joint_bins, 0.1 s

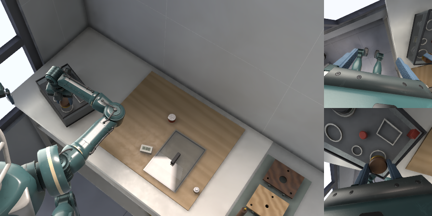R joints 75 59 -67 102 85 -101 69, 455 -308 922, 0 0 -100, -47 -88 0, 49. L joints 108 5 -91 75 -73 95 -109, 463 -41 1028, 0 0 -100, 0 -100 0, 110. Torso joints 336. Base. Camera -525 -370 2386, 46 -21 -86, -36 -93 3

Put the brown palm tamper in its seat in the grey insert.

125 128 127 128 126 131 128 102 128 128 128 128 128 128 128 255 128 128 128 128
